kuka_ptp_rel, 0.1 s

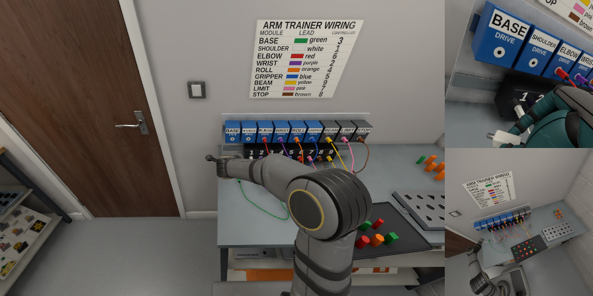R joints 6 19 32 112 95 -41 -48, 559 110 133, 37 15 -92, 73 -66 19, 3, tips 13 27 104, 13 48 106, 5 37 55. Torso joints 534. Base. Camera 25 158 667, 77 -1 -63, -1 -100 0

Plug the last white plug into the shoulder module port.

PTP_REL {A1 0.50, A2 -0.09, A3 -0.06, A4 -1.06, A5 2.06, A6 -0.63, A7 0.58}
GRIP(0.3)
